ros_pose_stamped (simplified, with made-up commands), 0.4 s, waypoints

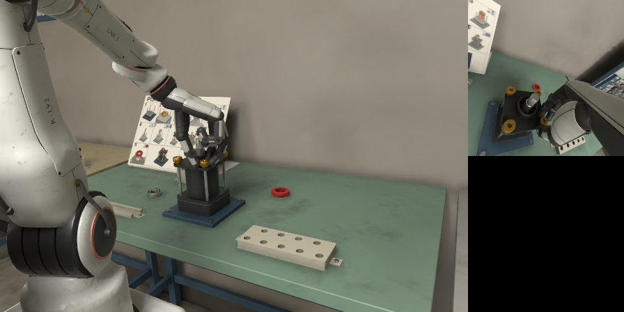R 501 67 170, 2 -2 -100, 80 -59 3, 17, tips 21 48 177, 34 86 179, 9 88 178, -14 58 94, -30 55 85. Base. Camera -225 -462 432, 82 49 -28, 50 -86 -5
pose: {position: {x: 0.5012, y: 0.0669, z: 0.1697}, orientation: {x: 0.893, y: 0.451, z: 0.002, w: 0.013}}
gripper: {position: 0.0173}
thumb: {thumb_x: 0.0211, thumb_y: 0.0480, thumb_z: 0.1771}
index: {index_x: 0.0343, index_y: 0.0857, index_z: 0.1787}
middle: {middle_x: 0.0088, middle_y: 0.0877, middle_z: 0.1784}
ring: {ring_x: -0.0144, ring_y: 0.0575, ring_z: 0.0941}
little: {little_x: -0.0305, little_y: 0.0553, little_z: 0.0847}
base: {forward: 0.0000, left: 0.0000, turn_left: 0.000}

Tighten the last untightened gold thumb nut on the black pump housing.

pose: {position: {x: 0.5005, y: 0.0670, z: 0.1701}, orientation: {x: 0.893, y: 0.451, z: 0.002, w: 0.013}}
gripper: {position: 0.0000}
thumb: {thumb_x: 0.0253, thumb_y: 0.0821, thumb_z: 0.1629}
index: {index_x: 0.0310, index_y: 0.0687, index_z: 0.1721}
middle: {middle_x: 0.0079, middle_y: 0.0677, middle_z: 0.1698}
ring: {ring_x: -0.0144, ring_y: 0.0575, ring_z: 0.0881}
little: {little_x: -0.0291, little_y: 0.0565, little_z: 0.0788}
base: {forward: 0.0000, left: 0.0001, turn_left: 0.000}
